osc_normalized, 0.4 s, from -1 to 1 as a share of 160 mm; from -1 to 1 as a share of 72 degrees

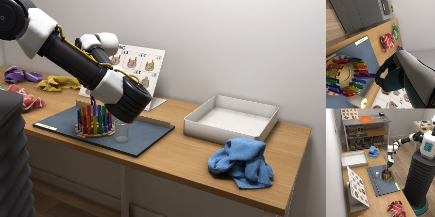R 425 -286 197, 48 -16 -86, 27 96 -3, 0, tips 15 38 123, 17 55 125, 6 45 63, -10 42 56, -22 42 51. Base. Camera -810 -501 586, 93 -4 -36, -3 -100 3

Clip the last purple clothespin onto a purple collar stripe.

[-0.128, 0.150, -0.062, 0.034, 0.009, 0.433, 1.00, 0.000, 0.000, 0.000, 0.000, 0.000, 0.000, 0.000, 0.000, 0.000, 0.000, 0.011, -0.002, 0.000, 0.000, 0.000, 0.000, 0.000, 0.000]
